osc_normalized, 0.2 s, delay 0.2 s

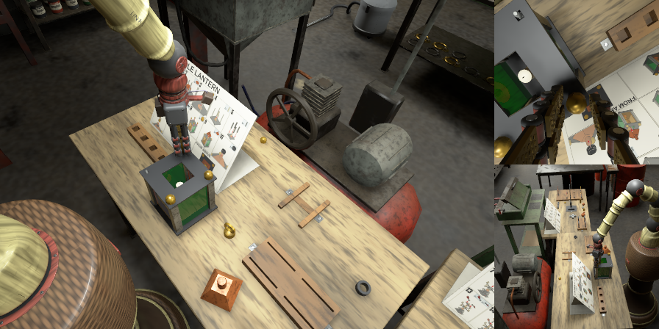R 504 42 201, 0 -1 -100, 66 75 0, 31. Camera 139 -424 863, 51 34 -79, 61 -79 6

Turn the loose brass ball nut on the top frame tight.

[0.000, 0.005, -0.003, 0.010, -0.003, 0.046, 0.69]
